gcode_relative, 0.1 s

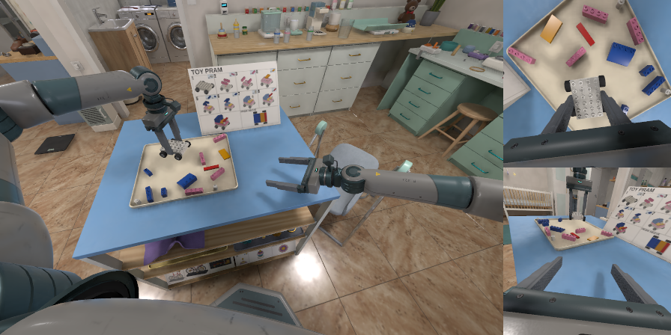R 577 12 851, 24 90 -35, 97 -26 0, 118. L 601 436 884, 0 0 -100, -100 3 0, 63. Base. Head 12 49. Camera 132 17 1373, 64 13 -75, 20 -98 0

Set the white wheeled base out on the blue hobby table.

T2 G91 G1 X-0.4 Y-11.5 Z-0.2 A-0.3 B0.0 C2.7 S52.9
